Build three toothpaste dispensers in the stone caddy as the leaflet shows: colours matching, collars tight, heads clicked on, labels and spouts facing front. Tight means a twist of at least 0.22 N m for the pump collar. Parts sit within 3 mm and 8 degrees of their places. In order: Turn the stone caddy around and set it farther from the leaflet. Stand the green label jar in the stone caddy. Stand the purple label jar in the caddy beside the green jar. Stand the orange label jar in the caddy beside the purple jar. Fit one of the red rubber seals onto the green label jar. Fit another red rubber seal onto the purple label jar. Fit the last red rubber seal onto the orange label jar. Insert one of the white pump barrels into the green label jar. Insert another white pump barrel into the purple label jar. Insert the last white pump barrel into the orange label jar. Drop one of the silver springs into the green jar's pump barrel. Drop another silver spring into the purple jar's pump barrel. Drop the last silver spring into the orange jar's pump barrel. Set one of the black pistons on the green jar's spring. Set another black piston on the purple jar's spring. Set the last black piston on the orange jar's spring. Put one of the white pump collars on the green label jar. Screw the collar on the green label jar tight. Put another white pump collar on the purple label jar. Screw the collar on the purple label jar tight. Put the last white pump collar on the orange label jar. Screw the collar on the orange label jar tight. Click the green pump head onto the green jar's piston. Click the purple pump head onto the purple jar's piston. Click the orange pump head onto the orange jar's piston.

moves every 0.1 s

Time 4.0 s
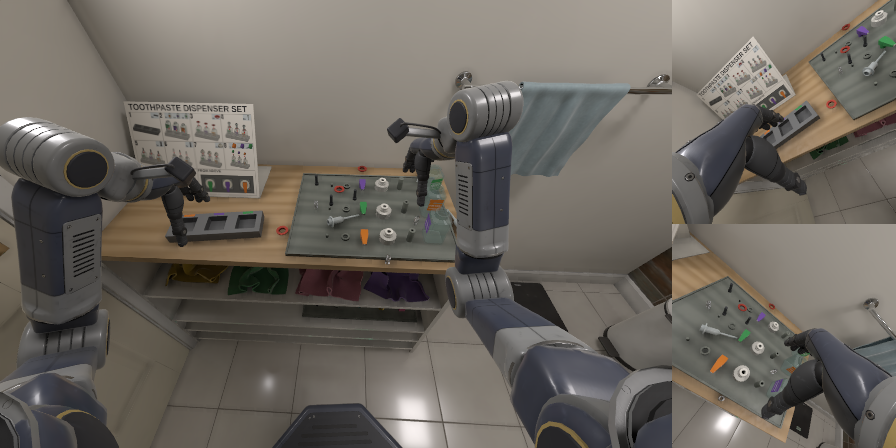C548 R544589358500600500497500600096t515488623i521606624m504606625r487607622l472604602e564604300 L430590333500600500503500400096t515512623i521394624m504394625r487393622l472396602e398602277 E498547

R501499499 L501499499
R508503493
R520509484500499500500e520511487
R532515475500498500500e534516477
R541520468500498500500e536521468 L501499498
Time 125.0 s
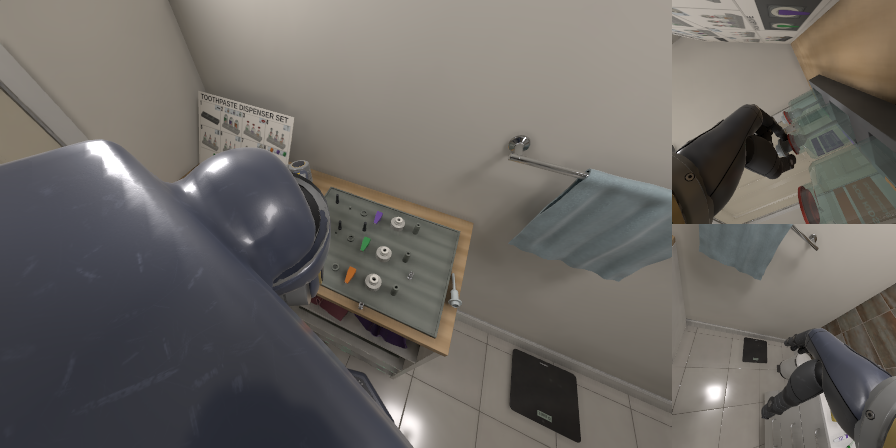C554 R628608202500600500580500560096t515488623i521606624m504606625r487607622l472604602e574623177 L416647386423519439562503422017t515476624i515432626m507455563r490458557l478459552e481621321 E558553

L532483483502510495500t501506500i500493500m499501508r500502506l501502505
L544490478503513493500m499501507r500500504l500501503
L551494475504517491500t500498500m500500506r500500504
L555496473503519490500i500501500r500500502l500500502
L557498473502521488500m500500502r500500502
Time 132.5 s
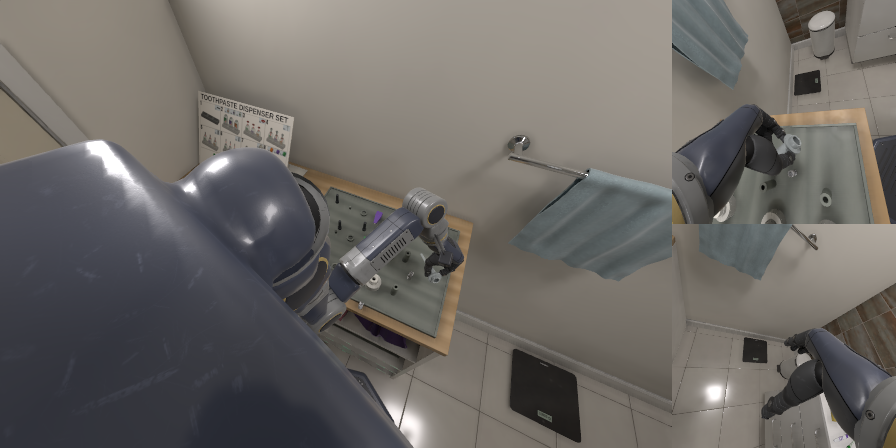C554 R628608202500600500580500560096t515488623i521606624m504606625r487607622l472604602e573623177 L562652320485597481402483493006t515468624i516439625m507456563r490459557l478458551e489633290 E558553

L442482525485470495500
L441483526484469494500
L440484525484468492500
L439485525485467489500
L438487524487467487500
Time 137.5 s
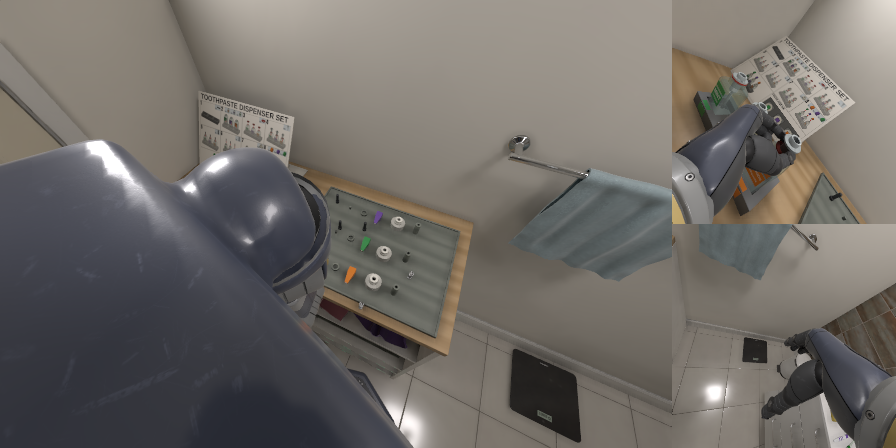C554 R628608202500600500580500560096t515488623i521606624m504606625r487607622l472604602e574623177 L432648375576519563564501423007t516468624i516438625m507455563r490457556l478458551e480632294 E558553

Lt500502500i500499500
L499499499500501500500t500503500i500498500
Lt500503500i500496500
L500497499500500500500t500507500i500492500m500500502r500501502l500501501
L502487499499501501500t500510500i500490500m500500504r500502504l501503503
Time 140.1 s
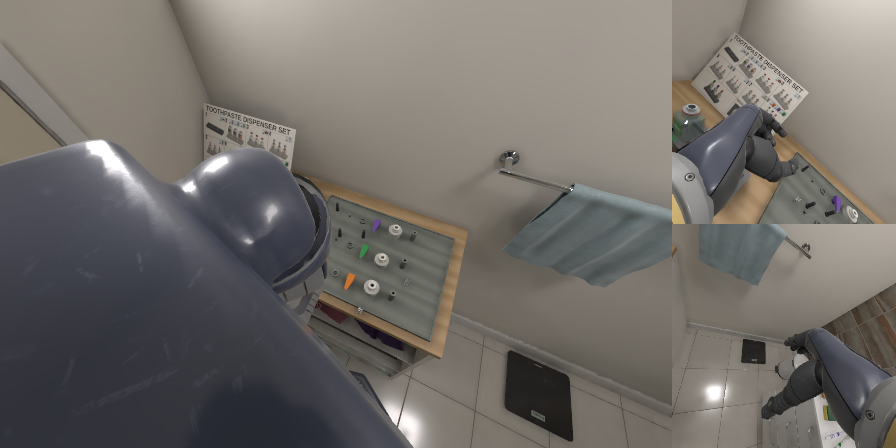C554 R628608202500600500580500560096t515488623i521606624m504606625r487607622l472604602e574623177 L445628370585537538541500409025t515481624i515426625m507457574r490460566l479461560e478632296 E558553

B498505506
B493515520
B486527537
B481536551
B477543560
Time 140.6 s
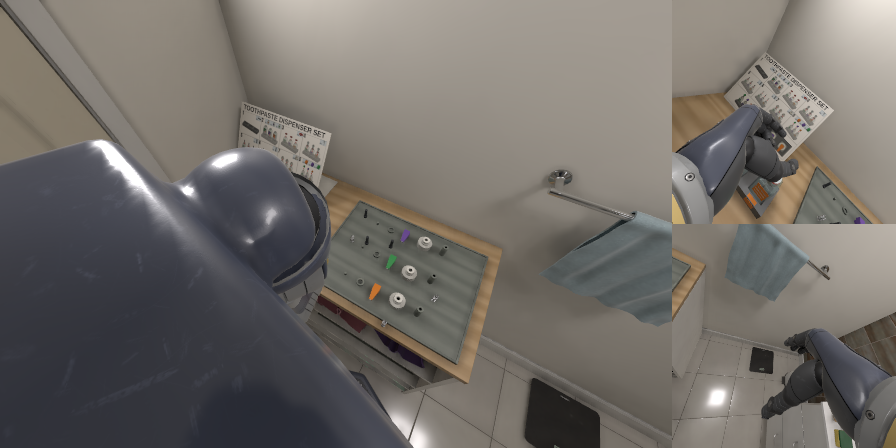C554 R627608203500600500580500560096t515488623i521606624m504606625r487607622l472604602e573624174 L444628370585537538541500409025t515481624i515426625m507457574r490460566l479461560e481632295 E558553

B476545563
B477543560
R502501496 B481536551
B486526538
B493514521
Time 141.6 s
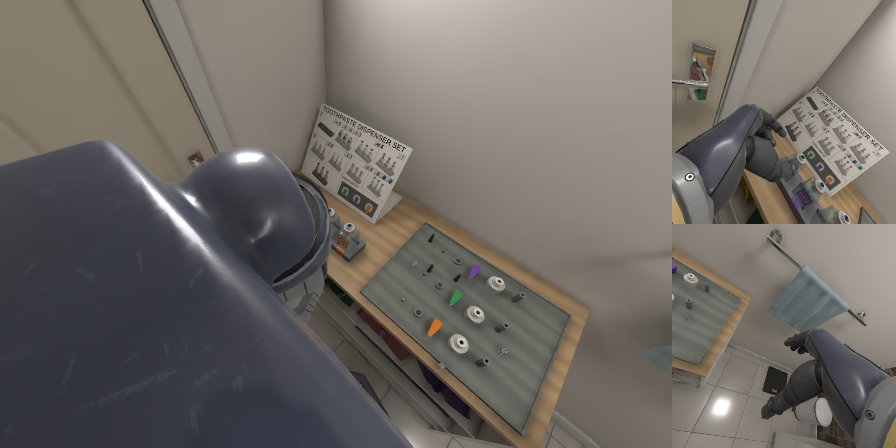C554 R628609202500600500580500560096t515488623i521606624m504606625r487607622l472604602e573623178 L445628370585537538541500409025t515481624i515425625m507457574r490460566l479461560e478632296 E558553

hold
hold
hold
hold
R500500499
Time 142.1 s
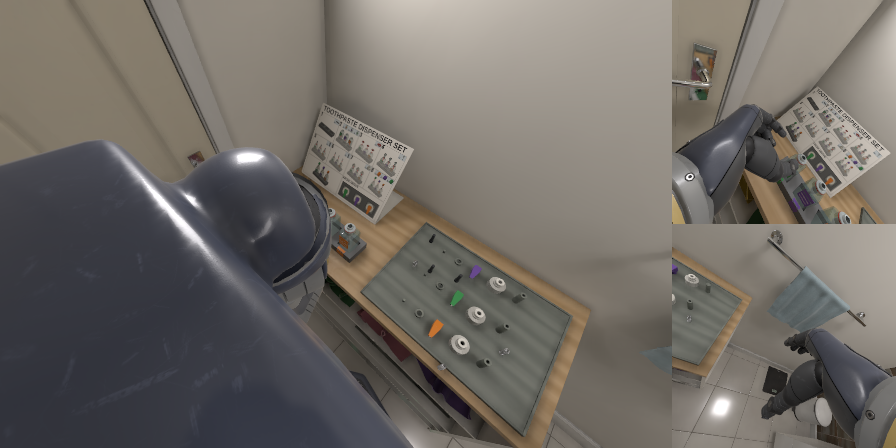C554 R628608202500600500580500560096t515488623i521606624m504606625r487607622l472604602e573623177 L445628370585537538541500409025t515481624i515425625m507457574r490460566l479461560e478632296 E558553

Lt500501500i500498500m500500501
Lt500507501i501490501m499499510
Lt500518502i504483502m498485535
Lt500526499i507476499m499463546
Lt500522497i507480497m500443536
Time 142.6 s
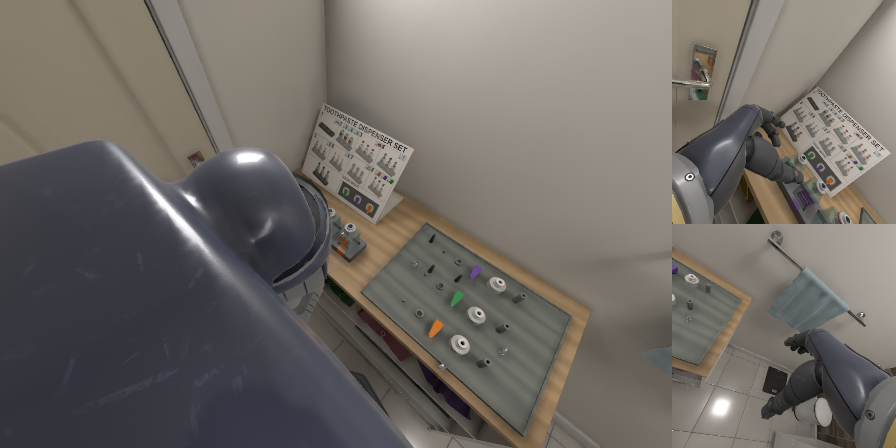C554 R628608202500600500580500560096t515488623i521606624m504606625r487607622l472604602e574623177 L445628370585537538541500409071t515503625i520403626m505432619r490460566l479461560e479632296 E558553

Lt500513497m502458515
Lm501475502
Li501498500m501489499
hold
hold
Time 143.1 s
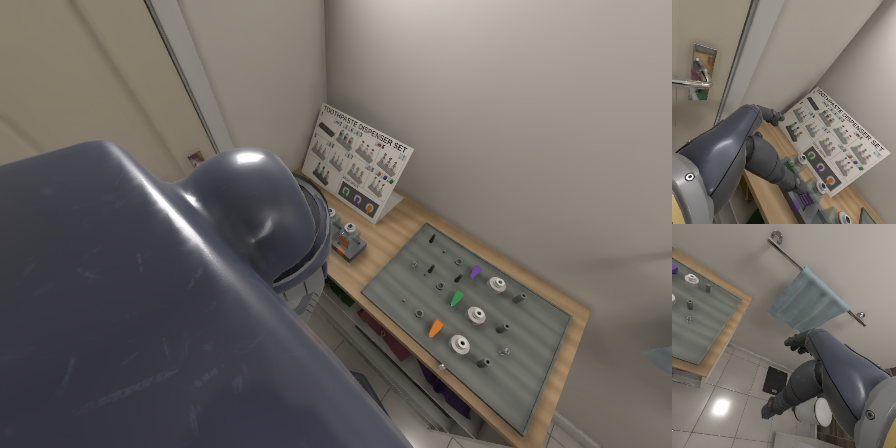C554 R628608202500600500580500560096t515488623i521606624m504606625r487607622l472604602e574623177 L445628370585537538541500409096t515512623i524394624m507394625r490460566l479461560e479632296 E558553

hold
hold
L513497492499504502500t500487501i500508501m500509500
L528495485499508504500t500484501i500512501m500512500
L540498478498512506500t500486500i500513500m500512500
L549503474498516508500t500488500i500512500m500512500
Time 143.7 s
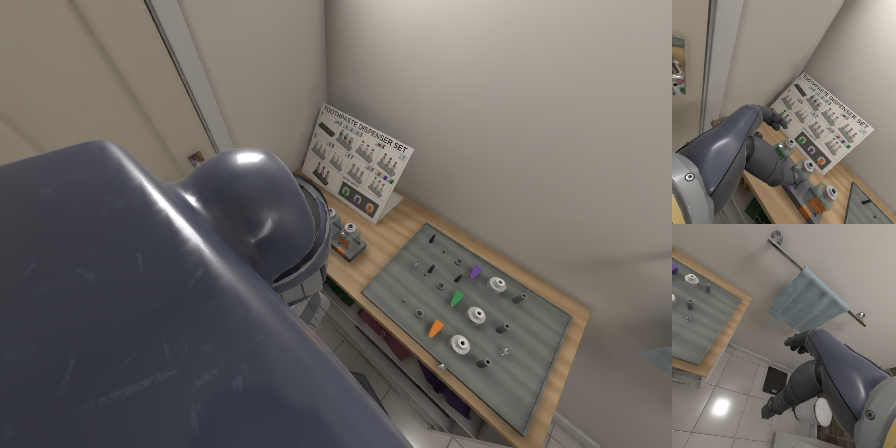C554 R628608202500600500580500560096t515488623i521606624m504606625r487607622l472604602e574623177 L459628362586544525528500404073t515496624i524408625m506407625r490460566l479461560e482633289 E558553

L553506472498519509500t500485500i500512500m500512500
L553508472498521509500t500485500i500513500m500512500
L553509473499522510500t500488500i500512500m500512500
L553510473500523511500t500491500i500512500m500512500
L554511473502524512500t500492500i500512500m500512500
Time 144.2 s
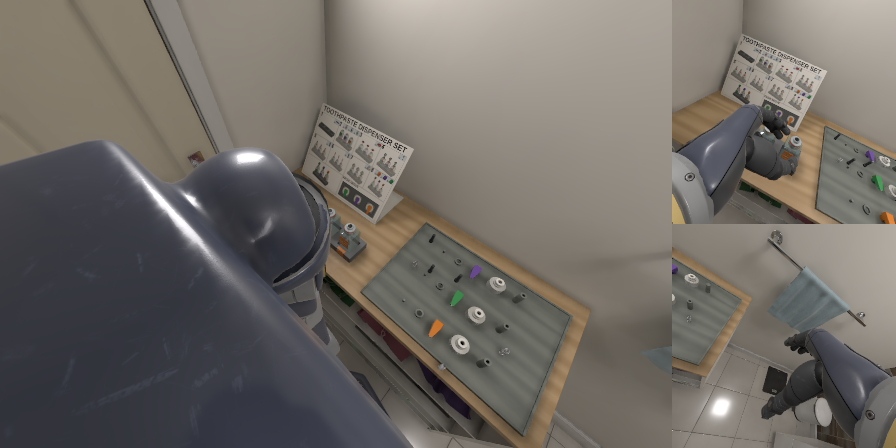C554 R628608202500600500580500560096t515488623i521606624m504606625r487607622l472604602e574623177 L489634346578562490487500401034t515477624i524428625m506427625r490460566l479461560e487633271 E558553

L554511473503525512500t500501500i500501500m500501500
L554511473504526512500t500496499i500502499m500502499r500500498l500500499
L554511473505526512500t500499500i500501500m500502500r501500500l500501500
L555511472506526512500t500497500i500504500m500504500r500500499l500500499
L555512472508527511500t501494499i500505500m500504499r500500497l500499498
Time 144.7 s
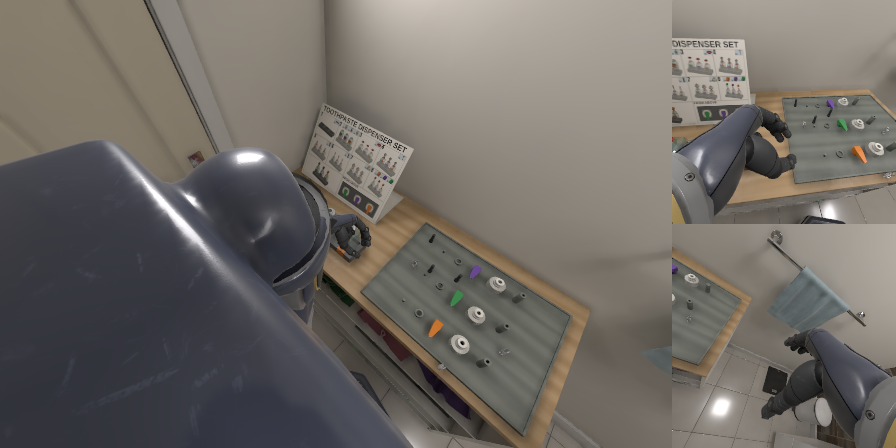C554 R628608202500600500580500560096t515488623i521606624m504606625r487607622l472604602e573623177 L519641329548580464440500420025t515473624i524433625m506432625r490460565l479461559e482631258 E558553

L555512472509527510500t500501500i500499500m500501500r500500501l500500501
L555512471510526509500t500497500i500501500m500502500r500500501l500500501
L554513471511526508500t500501501m500502501r500500502
L554513471512526506500t500498500m500501500
L555513471512525505500t500501500i500499500
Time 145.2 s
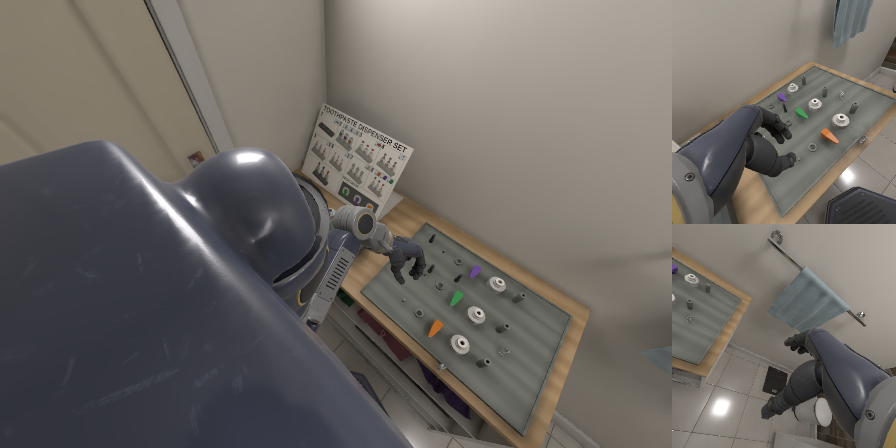C554 R628608202500600500580500560096t515488623i521606624m504606625r487607622l472604602e573624177 L549649312515593466408500460021t515471624i524435625m506434625r490460566l478461559e474632264 E558553

L555514470512525504500i500499500
L554515470512524503500
L553515470512523501500i500501500m500501500
L553515470512522500500
L553515471511521499500
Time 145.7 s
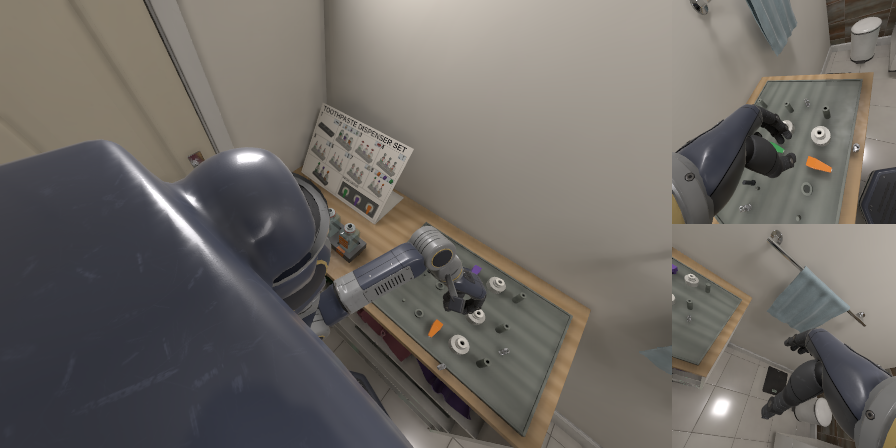C554 R628608202500600500580500560096t515488623i521606624m504606625r487607622l472604602e573624177 L578657296498599485400499505022t515472624i524435625m506435625r490460566l478461559e482634283 E558553

L553516471510519498500e534494535
L552517471509517497500
L551517473508515497500
L549517474506512497500
L540516479503506498500
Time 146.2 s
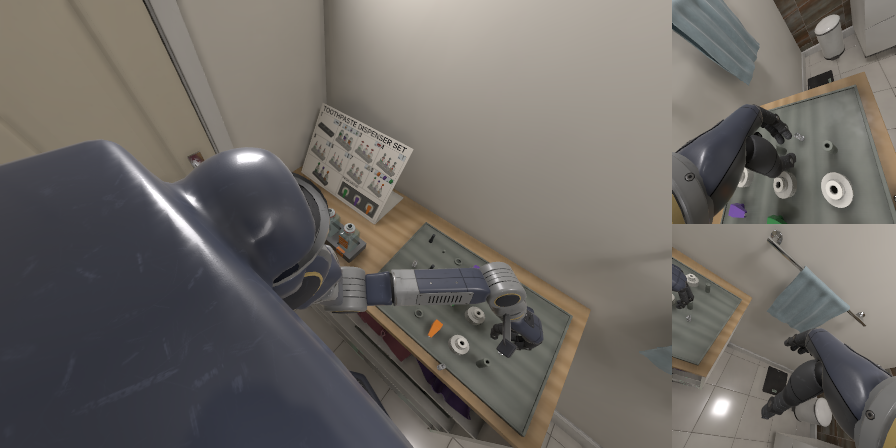C554 R628608202500600500580500560096t515488623i521606624m504606625r487607622l472604602e573624177 L605668280499600500406499534022t515472624i524435625m506435625r490460566l478461559e504628297 E558553

L529514486
L515508494
hold
hold
L499499502
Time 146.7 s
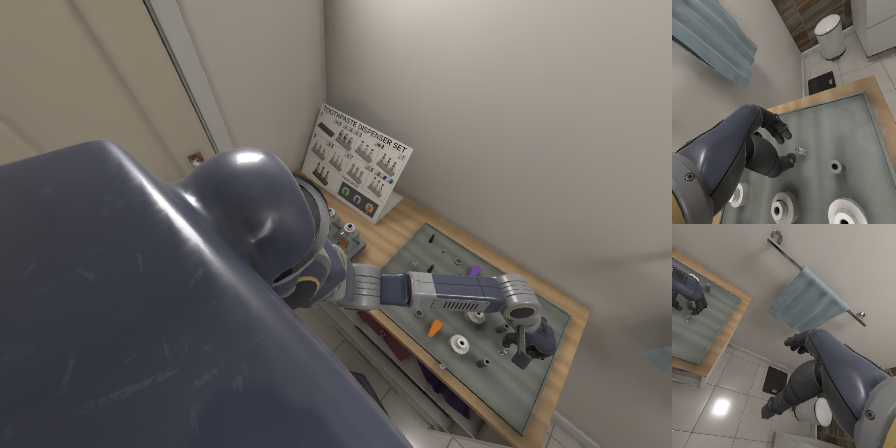C554 R628608202500600500580500560096t515488623i521606624m504606625r487607622l472604602e573624177 L611671277500600500406500534022t515472624i524435625m506435625r490460566l478461559e511625298 E558553

hold
hold
L499499501
L499499502
hold
hold
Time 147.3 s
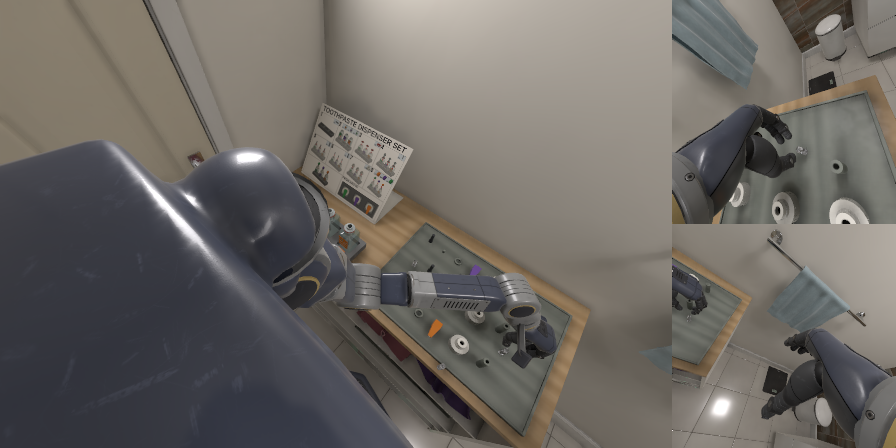C554 R628608202500600500580500560096t515488623i521606624m504606625r487607622l472604602e573624177 L611671278500600500406500534022t515472624i524435625m506435625r490460566l478461559e511625298 E558553

hold
L498510499
L497520498500501499500
L497521498
R498499500 L498516500
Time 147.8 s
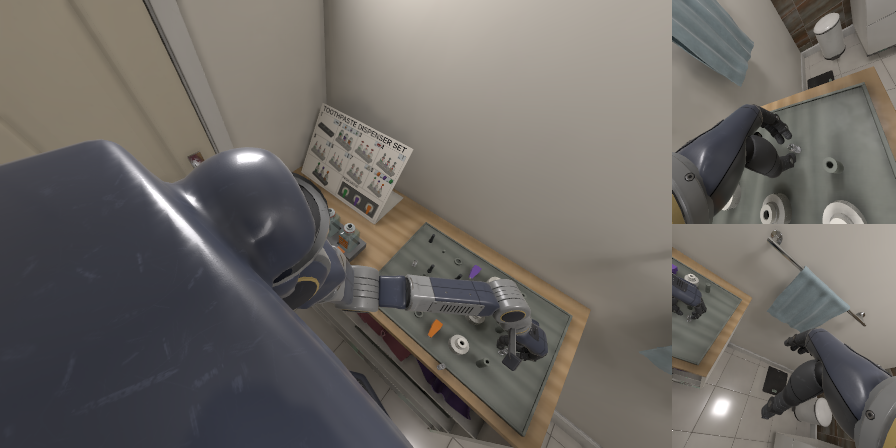C554 R628608202500600500580500560096t515488623i521606624m504606625r487607622l472604602e573624177 L611678277500600500406500535022t515472624i524435625m506435625r490460566l478461559e510626297 E558553

L499513500
L499509500
L499504500
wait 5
L498499500
hold
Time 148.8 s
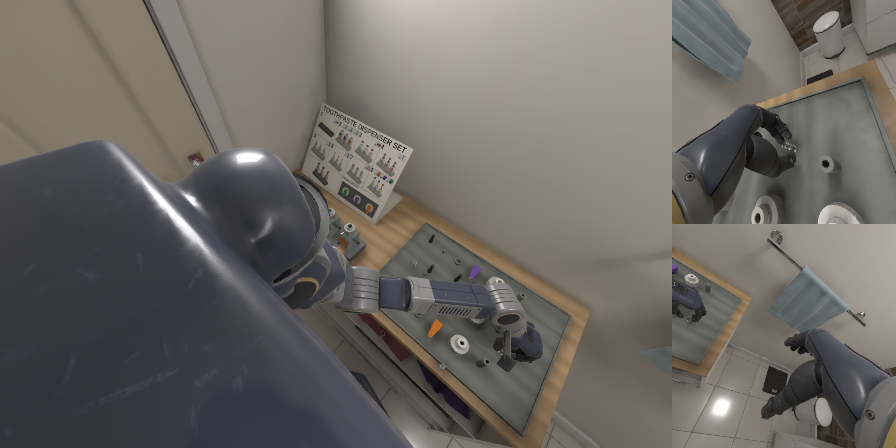C554 R628608202500600500580500560096t515488623i521606624m504606625r487607622l472604602e573624177 L611682277501600500406500535022t515472624i524435625m506435625r490460566l478461559e510626297 E558553

L498499500
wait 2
Lt500497500i500503500m500503500
Lt500496500i500504500m500504500
Lt500496500i500504500m500504500
Lt500496500i500504500m500504500
Lt500497500i500504500m500504500
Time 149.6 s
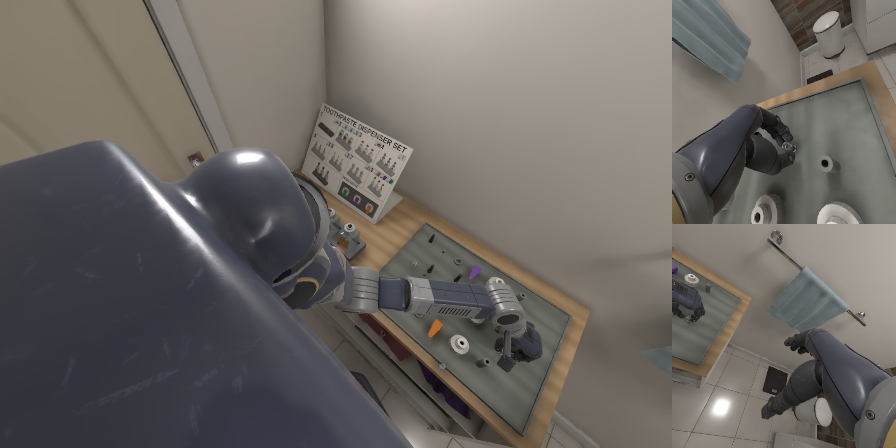C554 R628608202500600500580500560096t515488623i521606624m504606625r487607622l472604602e573624177 L611682277500600500406500535012t515467624i524440625m506440625r490460566l478461559e510626297 E558553

Lt500497500i500505500m500504500
Lt500496500i500505500m500505500
Li500505500m500505500
Lt499500500i500501500m500501500
Lt500495498i499502499m500501499r500500499
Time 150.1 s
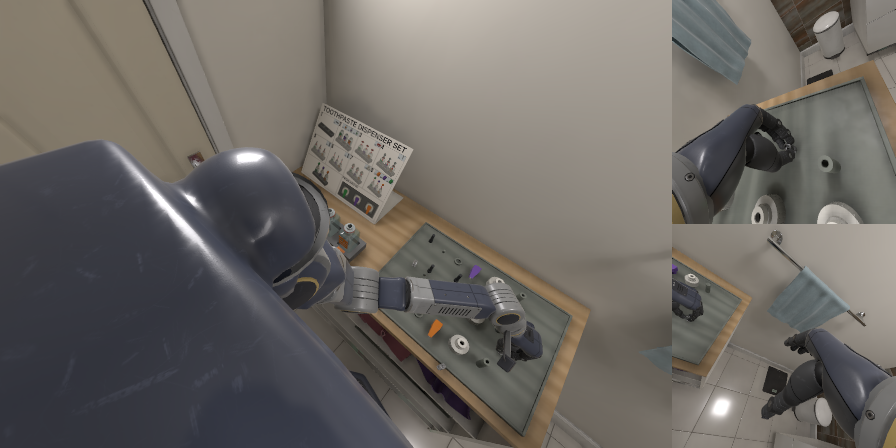C554 R628608202500600500580500560096t515488623i521606624m504606625r487607622l472604602e573624177 L611682277501600500406500535005t515465625i524445626m506445626r490460566l478461559e510626297 E558553

Lt500492497m500502498r500500497l501500497
hold
Li499504498m499504498r500500497
L498497501r500500497l501500498
L494485505500498500500t501494499r500500497l500500498
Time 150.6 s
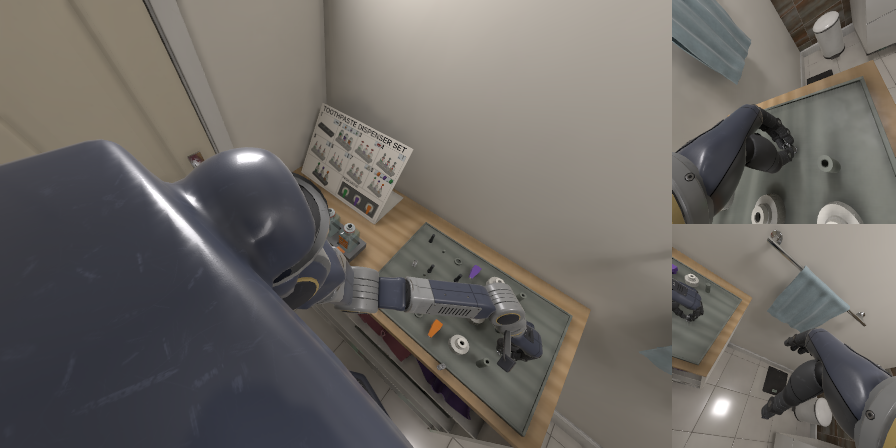C554 R628608202500600500580500560096t515488623i521606624m504606625r487607622l472604602e573624177 L611681277500600500406500535004t515463624i524445625m506444625r490460562l479461556e510626297 E558553

L487473511500497500500
L475469522499495500500r500499497l500499498
L464471533499493500500
L457475539500492500500
L455479541500491500500t500493498r499499499l500499499
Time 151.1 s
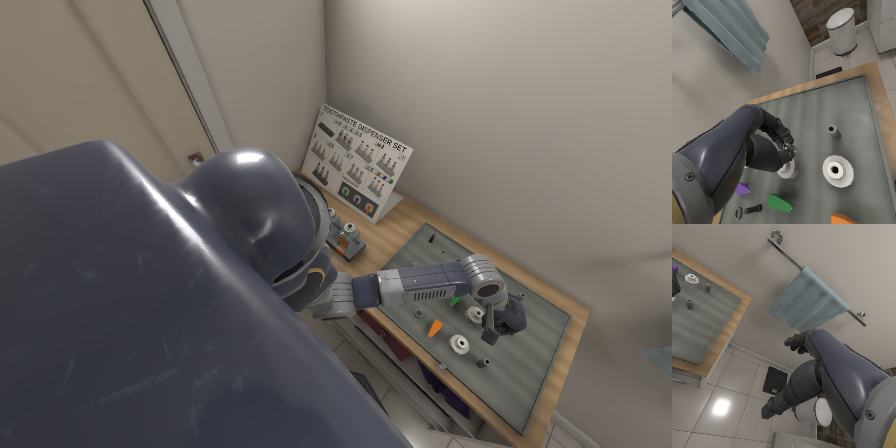C554 R628608202500600500580500560096t515488623i521606624m504606625r487607622l472604602e573624177 L596666291501600500403501524004t515464624i523445625m506445625r490459558l479460553e495631294 E558553

L455483542500490500500
L455485542500490501500
L454487542500489501500
L454488543500489500500
L453488543500489500500
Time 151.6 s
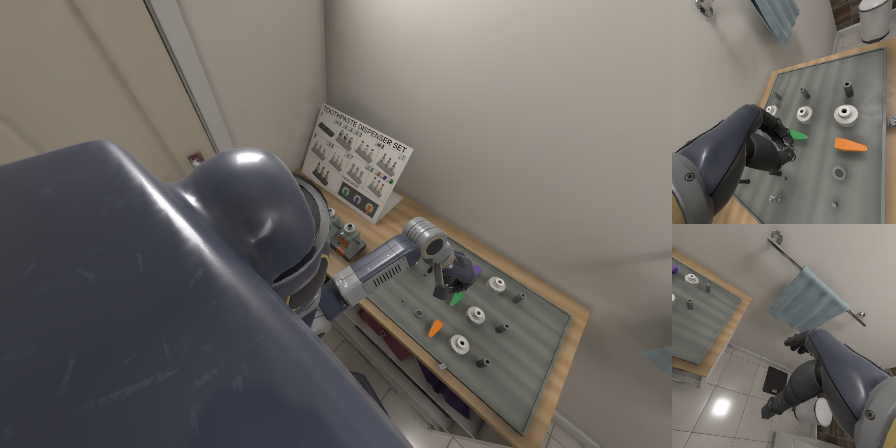C554 R628608202500600500580500560096t515488623i521606624m504606625r487607622l472604602e573624177 L572658314502600499400502504004t515463624i523445625m506445625r490458558l478459552e482634283 E558553

L453489543500488501500
L454490543500488501500
L454491543501488500500
L453491543501488500500
L453491543500488500500
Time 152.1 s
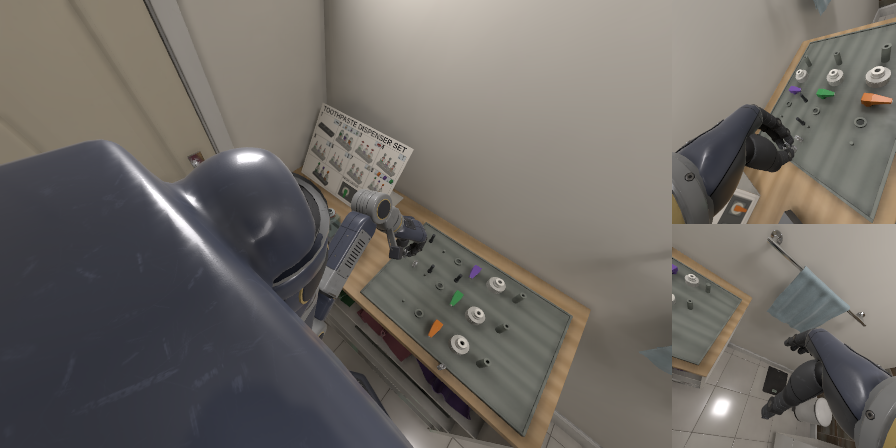C554 R628608202500600500580500560096t515488623i521606624m504606625r487607622l472604602e573624177 L547653338503600501402503481004t515463624i523445625m506445625r490458558l478459552e480634278 E558553

L454492543500488500500
L454493542500488500500
L454493542500489500500
L454493543500489500500
L454494543500489501500
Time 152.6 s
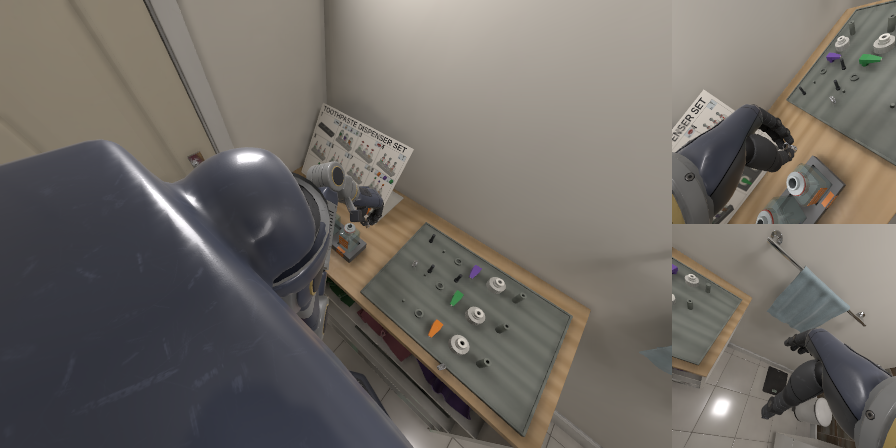C554 R628608202500600500580500560096t515488623i521606624m504606625r487607622l472604602e573624177 L521649362504600501409504459004t515463624i523445625m506445625r490458558l478459552e484633287 E558553

L454494542500490500500e497496531
L453495542501491500500
L453496542501491500500
L455497541501492500500
L457498539500494501500
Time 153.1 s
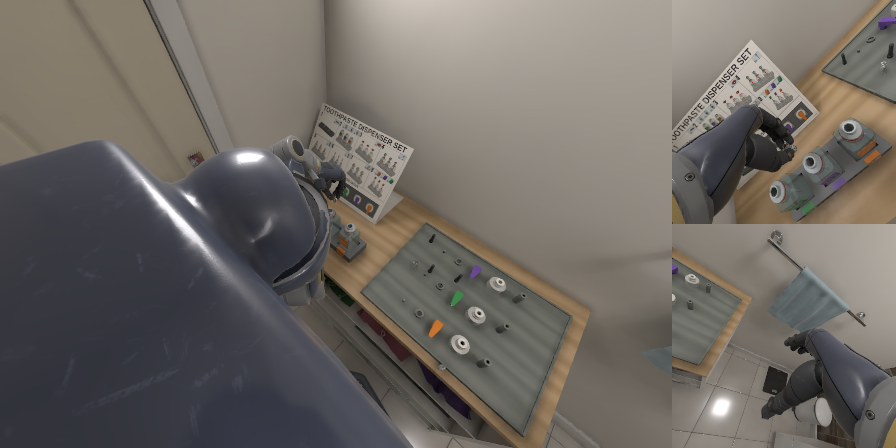C554 R628608202500600500580500560096t515488623i521606624m504606625r487607622l472604602e573623177 L496646386504600502417504444004t515463624i523445625m506445625r490458558l478459552e481629305 E558553

L464501532
L473503524501499500500
L485503512
hold
L500499498
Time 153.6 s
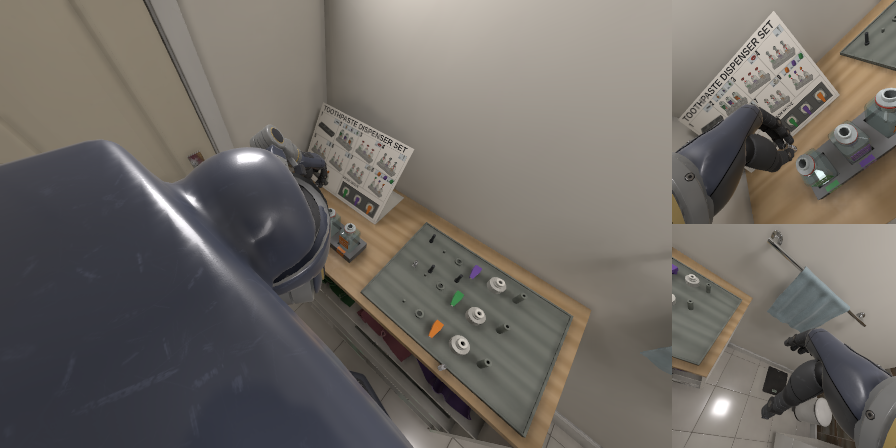C554 R628608202500600500580500560096t515488623i521606624m504606625r487607622l472604602e574623177 L484648397504600502419504442004t515463624i523445625m506445625r490458558l478459552e478624315 E558553

hold
hold
hold
L500500499
hold
L500499498
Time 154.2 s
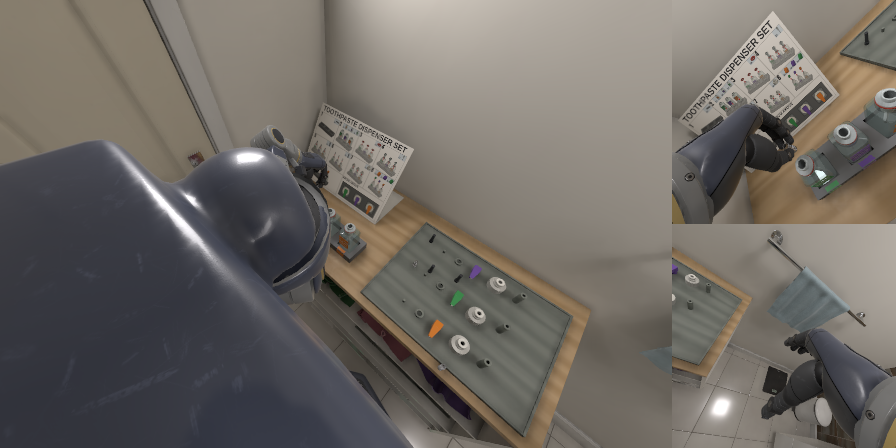C554 R628608202500600500580500560096t515488623i521606624m504606625r487607622l472604602e573623177 L485648397503600502419504442004t515463624i523445625m506445625r490458558l478459552e478625315 E558553

hold
hold
hold
L490501494497500502500
L481503490495500503500
L485504493
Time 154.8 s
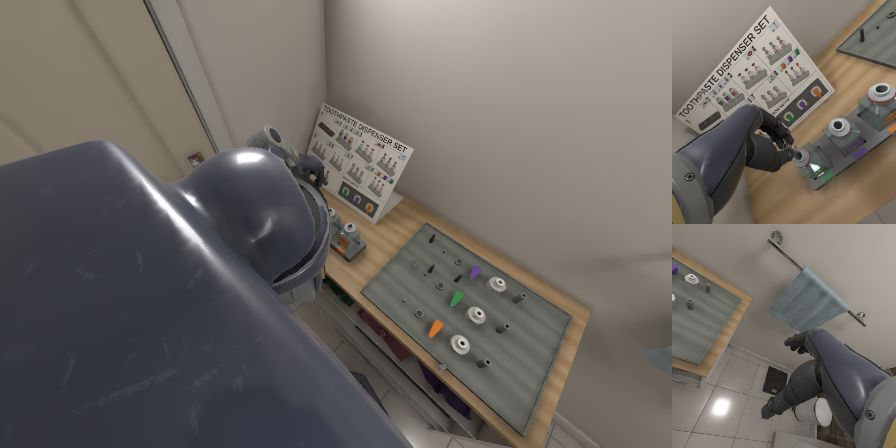C554 R628608202500600500580500560096t515488623i521606624m504606625r487607622l472604602e573623177 L480648394501600498419500442004t515463624i523445625m506445625r490458558l478459552e477624315 E558553

L495504497t499492497i500503499m501503499r500499499
L500505499
L500505499
hold
hold
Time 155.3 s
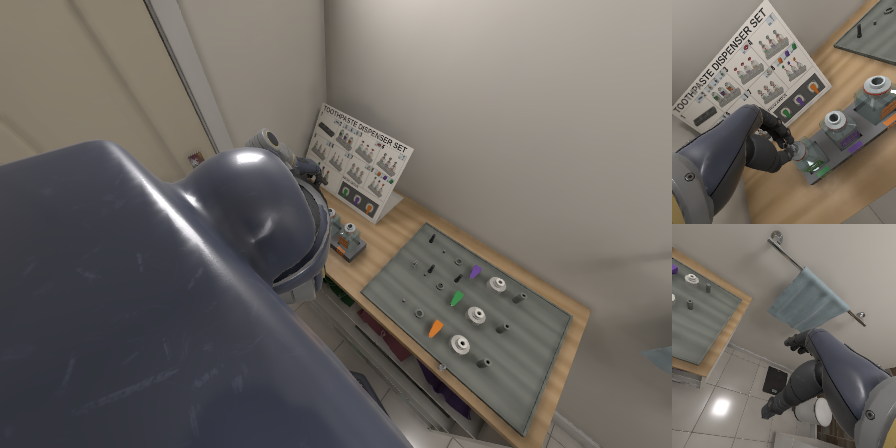C554 R628608202500600500580500560096t515488623i521606624m504606625r487607622l472604602e573623177 L479651394501600497419499442003t515463624i524445625m507444625r490458557l478459552e476625314 E558553

Lt501493498
hold
L500500499
L500504499
L500507499
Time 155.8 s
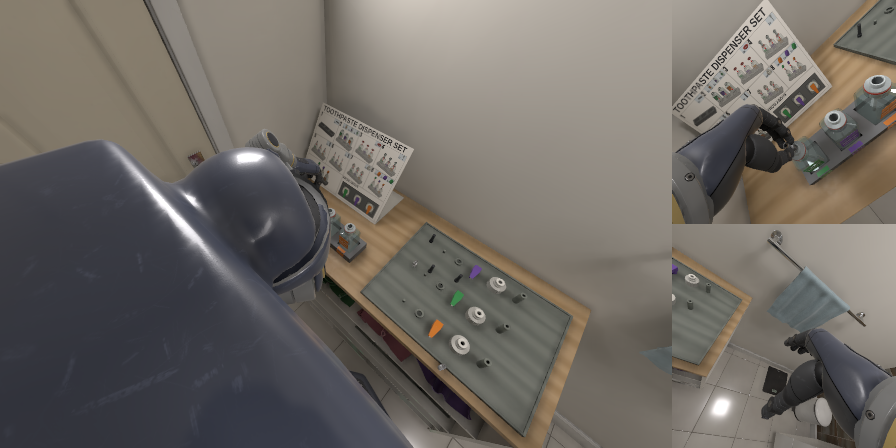C554 R628608202500600500580500560096t515488623i521606624m504606625r487607622l472604602e573623177 L479652394501600497419499442004t515463624i524445625m507444625r490458557l478459552e477625314 E558553

L499507499
L499506499
hold
hold
hold
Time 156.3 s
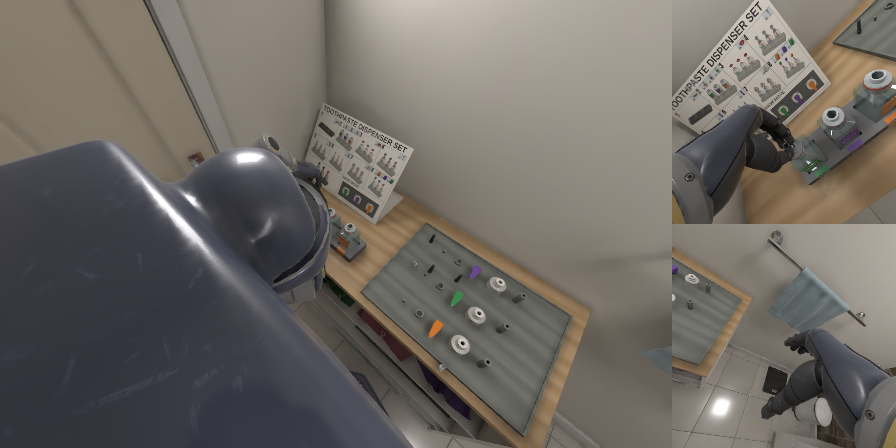C554 R628608202500600500580500560096t515488623i521606624m504606625r487607622l472604602e573623177 L479654394501600498419499442004t515463624i524445625m507444625r490458557l478459552e477625313 E558553

L500500499 E491499
E467496
E436493
E409490
E399489
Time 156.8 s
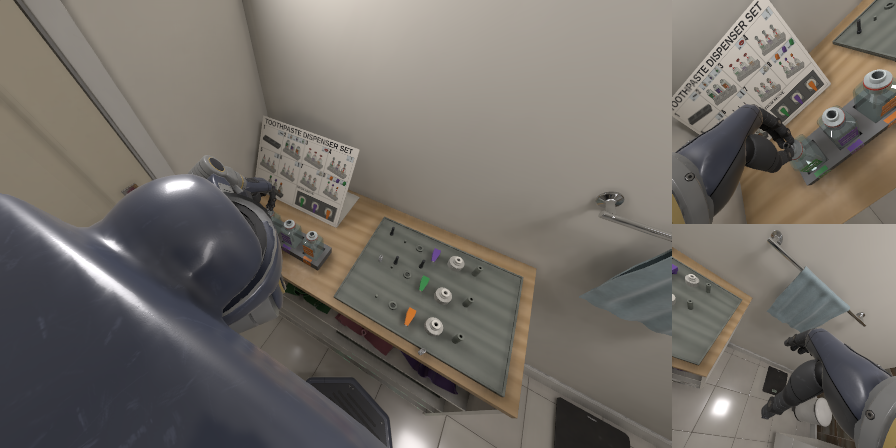C552 R630609238500600500560500580096t515488623i521606624m504606625r487607622l472604602e585624199 L434655381501600498438499421004t515463624i524445625m507444625r490458557l478459552e454626303 E542552

E409490
E439494
Lt502493498m499505498
hold
hold
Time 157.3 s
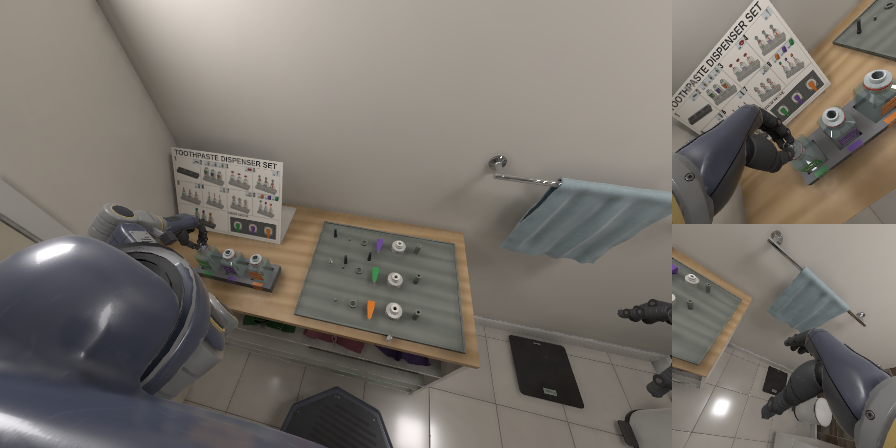C550 R623609272500600500536500593096t515488623i521606624m504606625r487607622l472604602e589625222 L396656357502600498461499408003t516463624i524445625m506445625r490458557l478459552e436627288 E526550

hold
hold
hold
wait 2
Le504499505
Le506498509
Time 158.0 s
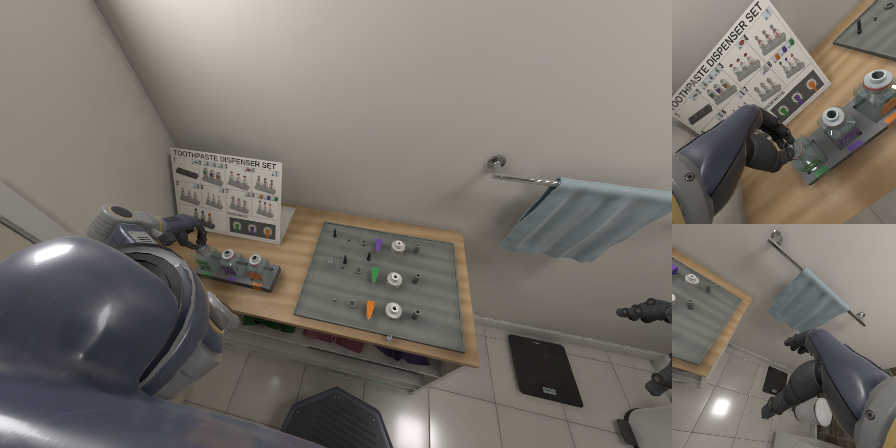C550 R623609273500600500536500593096t515488623i521606624m504606625r487607622l472604602e590625223 L396656357502600498462499408003t516463624i524445625m506445625r490458557l478459552e436627288 E526550

L500499499t500496499i499502500m500502499
L500499499500499500500t500499500i500501500m500501500
Lt500501500i500499500m500499500
L500499499500500500500t500502500i500497500m500497500
Lt500503500i500496500m500496500
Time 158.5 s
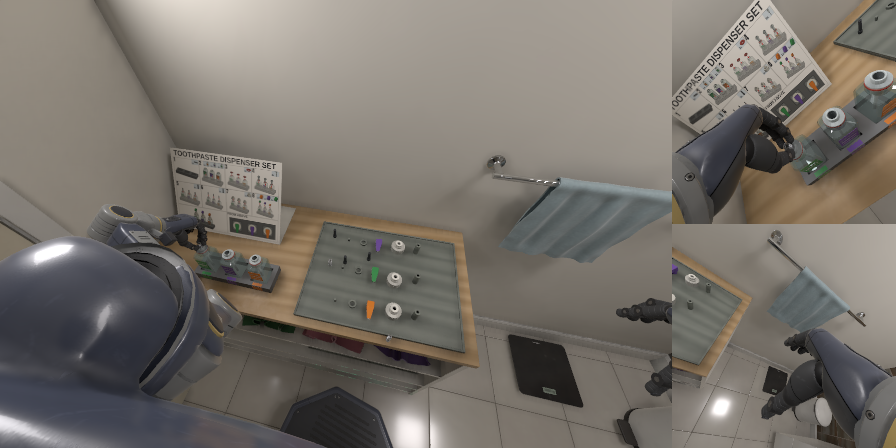C550 R623610273500600500536500593096t515488623i521606624m504606625r487607622l472604602e589625223 L396656357502600498462499407008t516465624i524442625m506443625r490458557l478459552e437626290 E526550

Lt500506500i500493500m500492500r500501501l500500501
L503495497500499500500i500493500m500493500r500500502l500500503
L512485494t499504500r500502506l500500503
L526481489l501502505
L544487481500498500500r500500504l501502503
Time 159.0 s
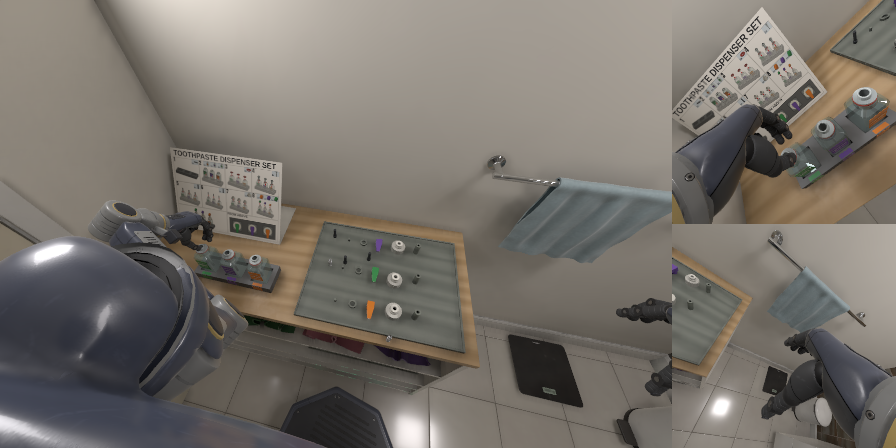C550 R623609273500600500536500593096t515488623i521606624m504606625r487607622l472604602e590625223 L404650354502600498464499407021t515471624i524435625m506435625r490460563l479460557e441628287 E526550

L556494475500496500500i499500500r500500502l501501503
L561498474500495500500r500500502
L561501474500495500500
L561503474500495500500r500500501l500500501
L560504474500495500500r500500501
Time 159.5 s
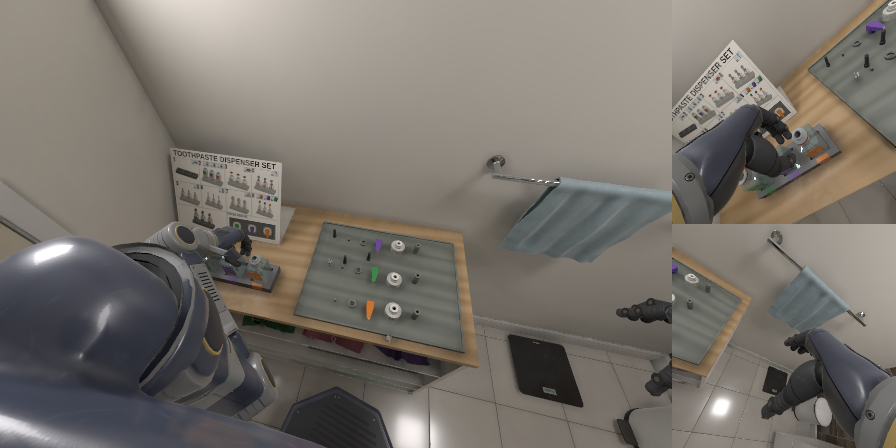C550 R623610273500600500536500593096t515488623i521606624m504606625r487607622l472604602e589625223 L437650340500600499473499404022t515471624i523435625m506435625r490460566l479461559e459635262 E526550

L560504474500494499500
L560505474500494499500
L559506475501494500500
L559507475501494500500
L559508475500494500500
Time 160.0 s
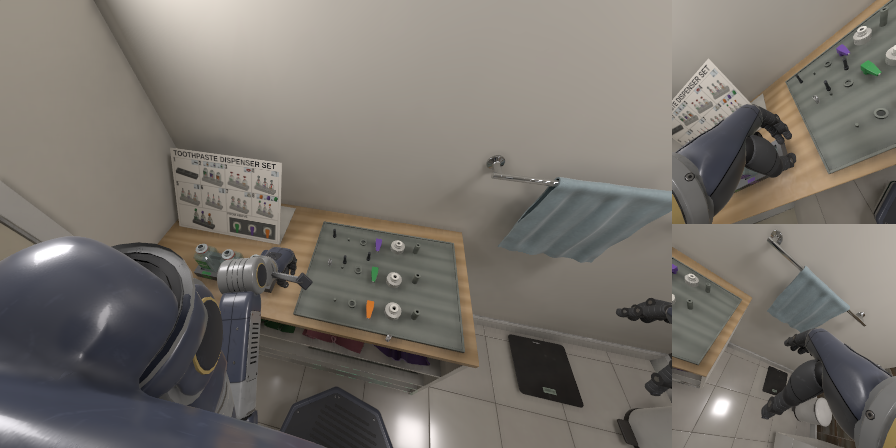C550 R623610273500600500536500593096t515488623i521606624m504606625r487607622l472604602e589625223 L471654326500600499484499401022t515472624i523435625m506435625r490460566l479461560e462628230 E526550

L559508475500494500500
L559509475500493499500
L559510475500493499500
L559511475500494500500
L558512475500495500500e503506510
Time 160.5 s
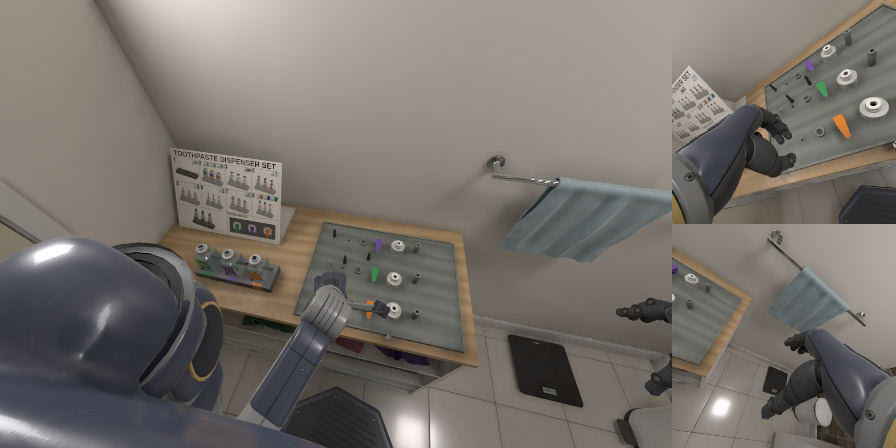C550 R623610273500600500536500593096t515488623i521606624m504606625r487607622l472604602e589625223 L504659312500600499496499400022t515472624i523435625m506435625r490460566l479461560e457624223 E526550

L558514475501495500500e511508514
L558516476501495500500e516509518
L556518476500496499500e523506516
L550521478500497499500
L537523483
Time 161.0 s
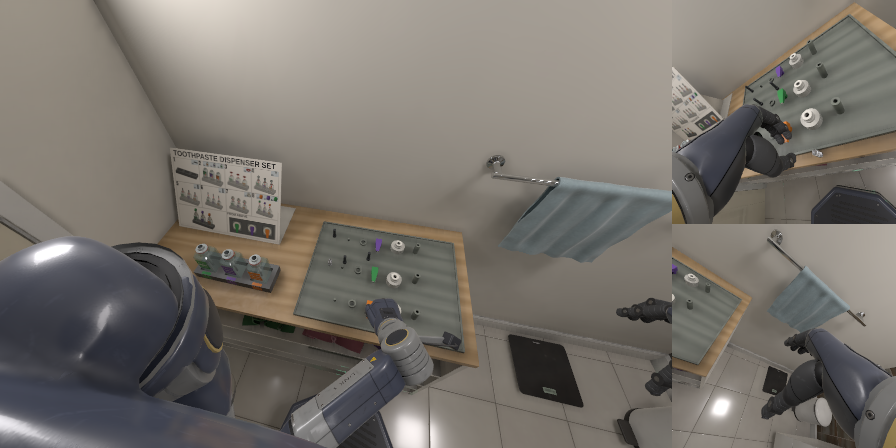C550 R622610273500600500536500593096t515488623i521606624m504606625r487607622l472604602e589625223 L534670300499600500504501400022t515472624i523435625m506435625r490460566l479461560e467627230 E526550

L523520489
L510511495
hold
hold
hold
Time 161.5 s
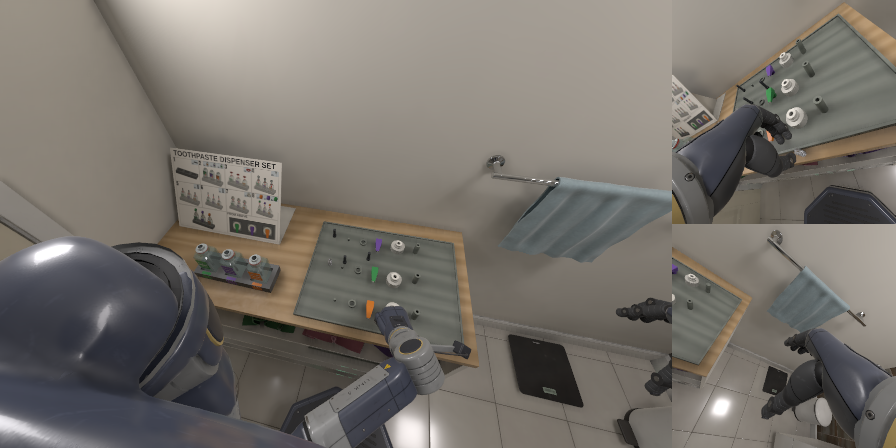C550 R622610273500600500536500593096t515488623i521606624m504606625r487607622l472604602e589625223 L538674298500600500503500400022t515472624i523435625m506435625r490460566l479461560e471626230 E526550

hold
hold
L498499500
L497499500
hold
hold
